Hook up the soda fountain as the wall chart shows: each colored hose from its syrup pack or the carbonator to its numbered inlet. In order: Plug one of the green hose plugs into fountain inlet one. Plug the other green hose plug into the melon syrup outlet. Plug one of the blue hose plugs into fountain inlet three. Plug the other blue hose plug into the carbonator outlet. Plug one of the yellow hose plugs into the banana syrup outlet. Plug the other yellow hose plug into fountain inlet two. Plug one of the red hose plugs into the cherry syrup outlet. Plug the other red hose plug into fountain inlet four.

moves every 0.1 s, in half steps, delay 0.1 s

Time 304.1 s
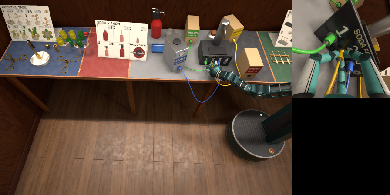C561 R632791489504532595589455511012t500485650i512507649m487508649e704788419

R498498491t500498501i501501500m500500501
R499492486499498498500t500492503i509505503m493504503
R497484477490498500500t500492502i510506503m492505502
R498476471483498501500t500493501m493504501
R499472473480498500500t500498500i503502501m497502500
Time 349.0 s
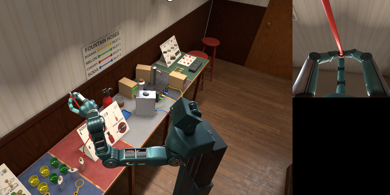C540 R412675459421486560453451427014t500484649i515508649m489506649e463738412

R505592498494504493500t502521487i477475478
R509596500492506492500t502521487i477475478
R513596501493508491500t502521487i477475478
R513594501494508489500t502524485i474474475m514493491
R514594502492508488500t502524485i474474475m513493492
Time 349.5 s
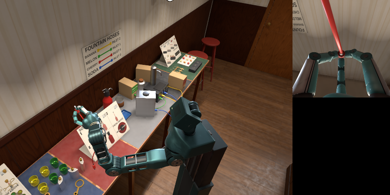C540 R414700459424495565446451432014t500484649i514508649m489506649e465756411

R515592505492508488500t502525484i474473474m513493491
R518594510495508487500t502521487i477475479m510495494
R518592514497508488500t502521487i477475479
R522590520497508488500t502521487i477475479
R527586527497506488500t502521487i477475478
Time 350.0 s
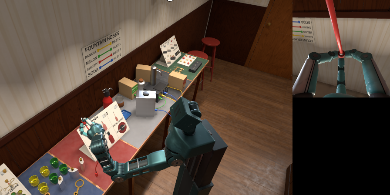C540 R419725461428506570436454438014t500484649i515508649m489506649e472774412

R532582538498506488500t502521487i477475478
R535576546498504490500t502521487i477475479
R539570552495504491500t502521487i477475479
R542564555495504491500t502521487i477475479
R542562560495502491500t502521487i477475478
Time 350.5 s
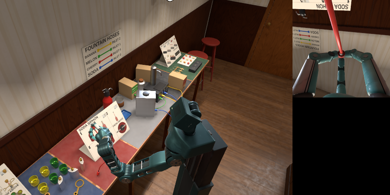C540 R428746473432514572430459442014t500484649i515508649m489506649e481789419

R543560562495502491500t502521487i477475478
R545558563492504492500t502521487i477475479
R545556563492504494500t502522487i477475479
R545556563492504494500t502521487i477475479
R545556563490506493500t502521487i477475478
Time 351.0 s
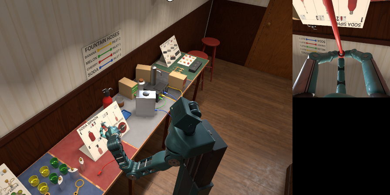C540 R439762489435522573426460446014t500484649i515508649m489506649e492800430

R545558563490506493500t502521487i477475478
R544558560489508495500t502522487i477475479
R542560560487508494500t502522487i477475479
R542562560487510494500t502521487i477475479
R541564557487510494500t502521487i477475478
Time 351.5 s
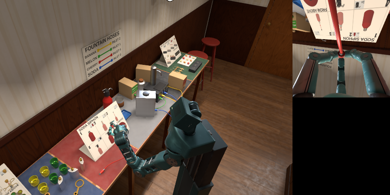C540 R451778505441533574421459455014t500484649i515508649m489506649e503806439

R540564554485512494500t502521487i477475478
R541566552485512494500t502523486i476474477m512494493
R539568552485512494500t502522487i477475479m510495494
R539572552485512494500t502521487i477475479
R538572549485512495500t502523486i475474477m512494493
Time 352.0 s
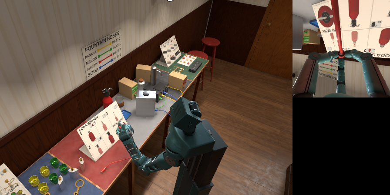C540 R462796520451545574415458469014t500484649i515508649m489506649e512809444

R537574546485512495500t502526483i472473472m515491489
R536574544485512494500t502529480i469472468m519489486
R535578541486512492500t502530479i468471466m521488485
R532580538485512494500t502530479i468471466
R530582537485510494500t502528481i468471466m520489485
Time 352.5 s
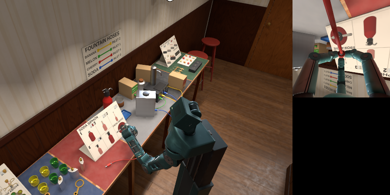C540 R472817532461557572410459484013t500484649i514508649m490506649e518811448

R527582533485510494500t502528481i469471467
R526586531487508494500t502528481i469471467
R521588527489506495500t502529480i468471466
R517582521492504494500t502529480i468471466
R512564514t502528481i469471467m519489486
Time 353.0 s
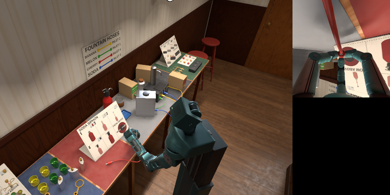C540 R479840540470567568407463495013t500484649i514508649m490506649e521810451

R508548508498502499500t502528481i469471467
R504534502496500498500t502528481i469471467
R503522499496500498500t502524484i474472473m513493491
R500512500t502520488i478475479m509495494
R500506500t502521488i477475479
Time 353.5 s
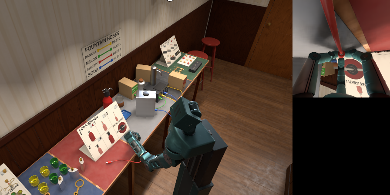C540 R480850541471569566407464497013t500484649i514508649m490506649e522810452

Rt502521488i477475479
Rt502521487i477475479
Rt502522487i477475479
R500500500t502522487i477475479
Rt501511494i486489491m505497497
Rt500499500i499500500m501500500
Ri501500500m499500500
Rt500499500i501500500m498501500
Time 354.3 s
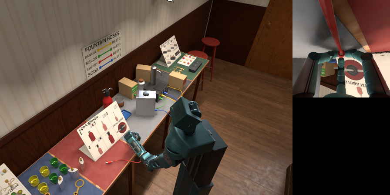C540 R480851541471569566407464497016t500482649i516509650m489506649e522810452

Rt500499500i501500500m497501500
Rt500498499i501501499m497502500
Rt500498500
Rt500498500
R500492500
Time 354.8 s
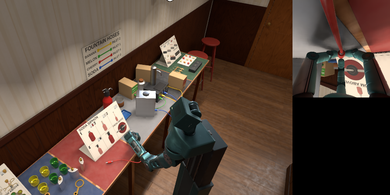C540 R480851542471569566407464497021t500480649i518510649m486508649e522810452

R500478500
R500458500498506506500t500495503i503502502m495503502
R502442496495518517500t500501501i496498500m502499500
R503442493491532531500t500496502i503502502m496502502
R502458490487542540500t500504499i494497498m504498498
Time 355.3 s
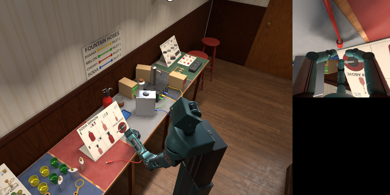C540 R480841541471569567410456506024t500478651i518510650m485509650e521809453

R502472490485548546500t500497501i504502502m494504502
R502484490485550550500t500498501
R505490489484550552500
R506496487484548552500t500499501
R505500489484546552500
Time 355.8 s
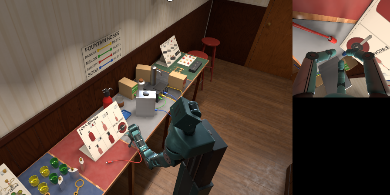C540 R481835538472565571449428546032t500475652i521512652m479512652e523809455

R503504488484546552500
R505504489486548553500
R506508487486546553500
R505510489485546555500
R503512488485546555500
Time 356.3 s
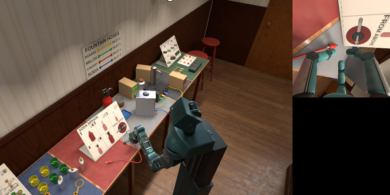C540 R482837535473562574510426566033t500475652i521512652m479512652e529812452

R503516488485544555500
R505518489487544555500
R503518493489538550500
R502516494491530540500
R502512496493520525500
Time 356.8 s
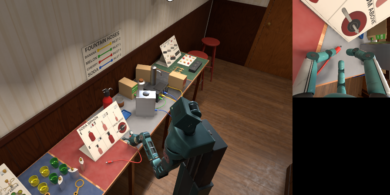C540 R483841533474558577565452559033t500475652i521512652m479512652e537817443

R501508498497508512500
R500504500500502504500
hold
hold
hold
R494520524501496498500t500501500
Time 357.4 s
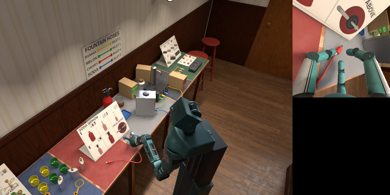C540 R483842532474557578573459555033t500475652i521512652m479512652e538818440

R490538544501494498500
R490540544
R493532527
R494522513
R498514504
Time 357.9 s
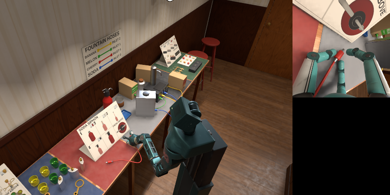C540 R481850540472557577571459557032t500477652i521512652m479512652e536816446

Rt500498501m500500501
R501512498498500499500t500497501
Rt500503501i496498500m502499501
Rm503498501
Rt500503501i496498500m503498501
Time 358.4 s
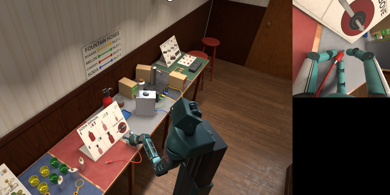C540 R480850541472556578572459556028t500479652i521512652m481511652e536816446

Rt500504498i493496497m506497497
Rt500515492i480489488m519489488
Rt500523486i472484480m528484479
Rt500519489i481489487m524486484
Rt500518490i486492490
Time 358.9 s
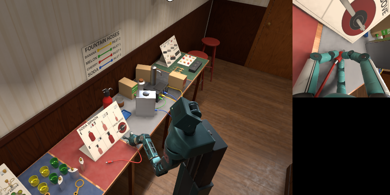C540 R480851541472556578571458556012t500484651i508505647m485509651e536816446

R501504498i487492491m523486485
R501496498
R501484498m523486485
R501470498t500515492i490494494m520488487
R501458498t500511495i496498498m515490491
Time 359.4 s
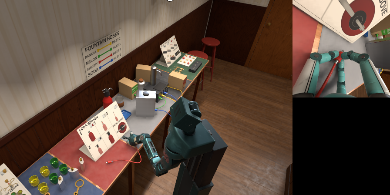C540 R480849541472557577571459557011t500484651i507504647m485509651e536816446

R501454498m515490491
R500462500m515490492
Ri497498499m514490492
Rt500511495m514490492
R500500500t500510495i498499499m513490492
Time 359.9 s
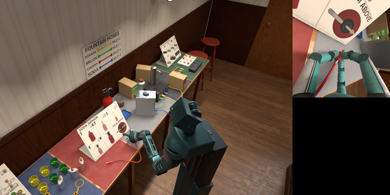C540 R481840541472557577571459557012t500483651i507504647m484509651e536815448

Rt500509496i499500500m512491493
R499486497t500514493i493496496m518487489
R497464497502500501500t500517491i490494493m520485486
R492440492507500503500m520485486
R486420483513500506500m520485486
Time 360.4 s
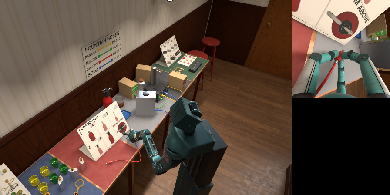C540 R480837540472557577571459556012t500484651i507504647m485509651e535815448

R481410474517498507500i492495494m520485486
R474406469521498507500t499516491i492495495m519485486
R469408465521500507500t499519490i489494493m522483484
R467412460520500509500t499518490i490494494m521484484
R466416457520500509500t499517491i492495495m520484486
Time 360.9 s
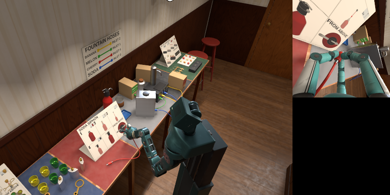C540 R475814534468542585574454550011t500484651i506504646m485509651e533816445

R464416456518500508500t499516491m520484486
R463416455519498506500t499516491m519484486
R462418453517498505500t499516491m519484486
R460420452517498507500t499516491m519483486
R458422451517498507500t499516491i493496496m519483486
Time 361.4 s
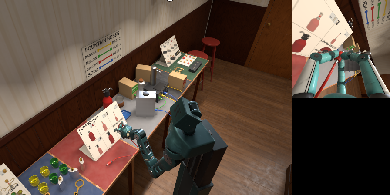C540 R465791522466525590576451543011t500484651i506504647m485509651e528815443

R457424449515498506500t499517491m519483486
R456424446513498506500t499517491m520483485
R454426445513498506500t499517491m520483485
R451428446513496506500t499517491m520483485
R451430446513496506500t499517491m520483485
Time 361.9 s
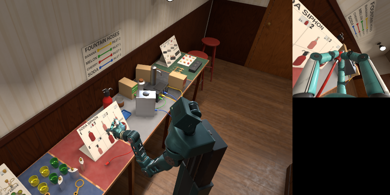C540 R455772510463513592578450538011t500484651i506504647m485509651e516812442

R450430444513496506500t499517490i494496496m519482485
R450430444511494505500t499517491m519482485
R450430444511492505500t499517491i494497497m520482485
R451430446511492505500t499517491m520482485
R451430446511492505500t499517491m520482485
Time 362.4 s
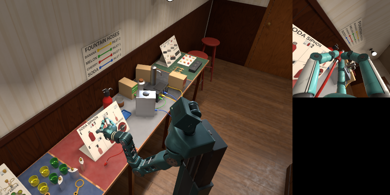C540 R440751494458499591579450536011t500484651i506504647m485509651e501804439

R453426447509492504500t499517491m520482485
R457422449509492504500t499517490i495497497m520482484
R465426459507494505500t499517490m520482484
R478440471t499517490m520481484
R489460484502498501500t499518490m520481484
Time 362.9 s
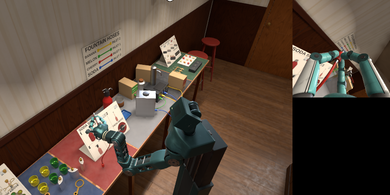C540 R428732481453490588579450537011t500484651i506504647m485509651e486792433

Rt499518490i494497497m521481483
R500496500t499518490m521480483
Rt499518490m521480483
Rt499518490m521480483
Rt499518489i495497497m521480482
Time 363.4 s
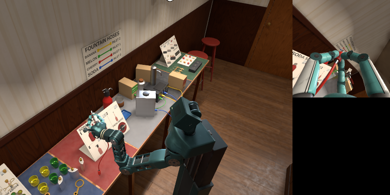C540 R427726479452489587578450537011t500484651i507504647m485509651e482788432

Rt499518489m521480482
Rt499518489m521480482
Rt499519489i494497497m522479482
Rt499520488i493496496m523479480
Rt499521488m523479480
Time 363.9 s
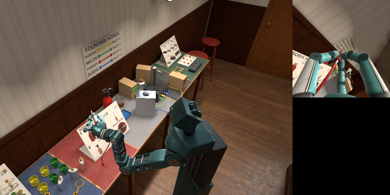C540 R427727479452489587578450537011t500484651i507504647m485509651e482788432

Rt499520488m523478480
Rt499520488m523478480
Rt499521488m523478480
Rt499521488m523478480
Rt498521488i494496497m523478480
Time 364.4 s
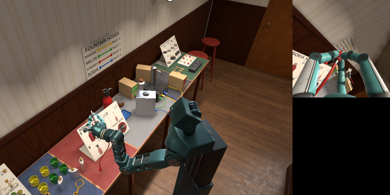C540 R427727479452489587578450537011t500484651i507504647m485509651e482788432

Rt498521488m523478480
Rt498521488m523478480
Rt498521488m523478480
Rt498521488m523478480
Rt498521488i495497497m523478480
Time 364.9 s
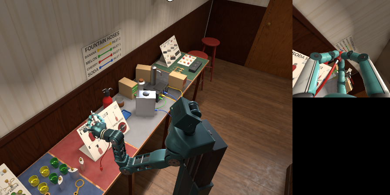C540 R427727479452489587578450537011t500484651i507504647m485509651e482788432

Rt498521488m523478479
Rt498521488m523477479
Rt498521488m523477479
Rt498521488m524477479
Rt498521488m524477479
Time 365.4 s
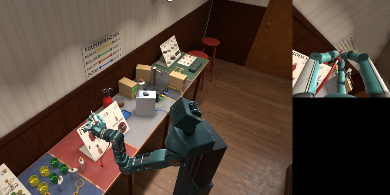C540 R427727479452489587578450537011t500484651i507504647m485509651e482788432

Rt498521488m524477479
Rt498521488i495497498m524477479
Rt498521488m524477479
Rt498521488m524477479
Rt498521488i496498498m524477479
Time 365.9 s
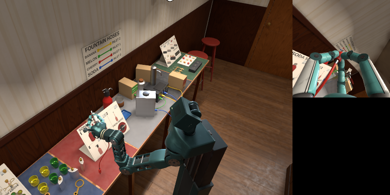C540 R427727479452489587578450537011t500484651i507504647m485509651e482788432

Rt498521488m523477479
Rt498521488m523477479
Rt498521488m523476479
Rt498521487m524476478
Rt498521487m524476478
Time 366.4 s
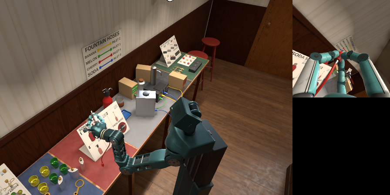C540 R427727479452489587578450537011t500484651i507504647m485509651e482788432

Rt498522487m524476478
Rt498522487m524476478
Rt498522487m524476478
Rt498522487m524476478
Rt498522487i497498499m524476478
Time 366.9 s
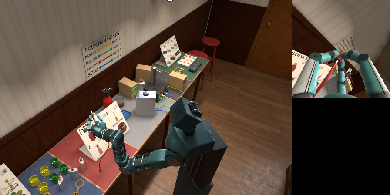C540 R427727479452489587578450537011t500484650i507504647m485509651e482788432

Rt498522487m524476478
Rt498522487m524476477
Rt498522487m524476477
Rt498521487m524476478
Rt498522487m524476478
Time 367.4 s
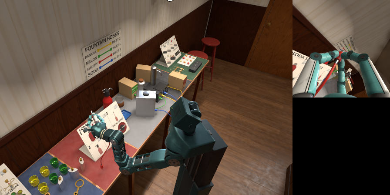C540 R427727479452489587578450537011t500484650i507504647m485509650e482788432

Rt498522487m524476478
Rt498521487i496498498m524476478
Rt498521488m524476479
Rt498521488m523476479
Rt498521488m523476479 B497500503
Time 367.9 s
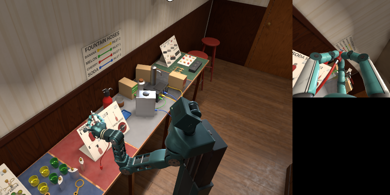C540 R427727479452489587578450537011t500484650i507504648m485509650e482788432

Rt498521488m523476479 B490500507
Rt498521488m523476479 B483500513
Rt498521488m523476479 B476500519
Rt498521488m523476479 B469499526
Rt498521488m523476479 B462499531
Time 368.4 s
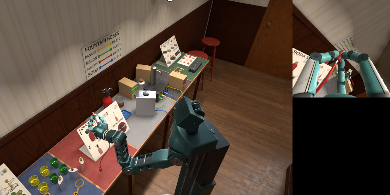C540 R430727477449489586577450539011t500484651i507504648m485509650e488788432

R503498499t498521488m523476479 B457499534
Rt498521488m523476479 B451498538
Rt498521488m523476479 B446498543
Rt498521488m523476479 B441497545
Rt498521488m523476479 B437497548
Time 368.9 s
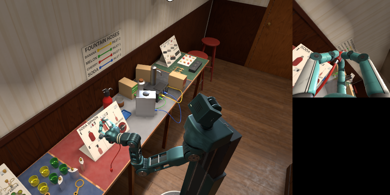C540 R447727467438489578571450549011t500484651i507504648m485509650e509788431

Rt498521488m523476479 B433497551
Rt498521488m523476479 B430496553
Rt498521488m523476479 B428496555
Rt498521488m523476479 B426496556
Rt498521488m523476479 B425496556
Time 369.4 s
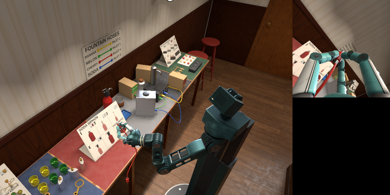C540 R473726459425489565560450562011t500484651i507504648m485509650e541788435

R500500500t498521488i496497497m523476479 B425496557
Rt498521488m523476479 B426496556
Rt498521488m523476479 B427496556
Rt498521487i495497497m523476478 B429496555
Rt498522487m524476478 B432496552
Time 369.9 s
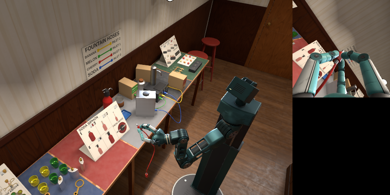C540 R504726456413489548546450573011t500484651i507504647m485509650e575788447

R497500501t498522487m524476478 B435497549
Rt498522487i494497497m524475478 B438497545
Rt498522487m524475478 B443497543
Rt498522487m524475478 B448498539
R496502498t498522487m524475478 B453498534
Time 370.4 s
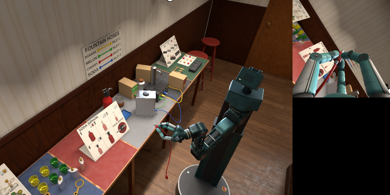C540 R530726459405489531532450581011t500484650i507504647m485509650e602788463

Rt498522487m524475478 B460498531
Rt498522487m524476478 B466498527
Rt498522487i495497497m524476478 B472499520
Rt498522487m524476478 B479499513
R498500499t498522487m524476478 B486499509
